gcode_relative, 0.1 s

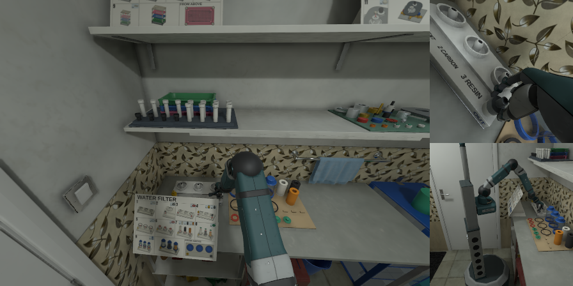R 641 -52 67, 0 0 -100, 99 -11 0, 5, tips -1 33 124, 31 61 125, 6 45 69. Base. Camera 27 148 847, 83 -23 -50, -27 -96 0

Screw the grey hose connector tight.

G91 G1 X0.0 Y0.0 Z0.0 A0.0 B0.0 C0.0 S0.0
M100 (thumb) 2.0 0.0 -1.5
M100 (index) -1.3 0.2 -1.0
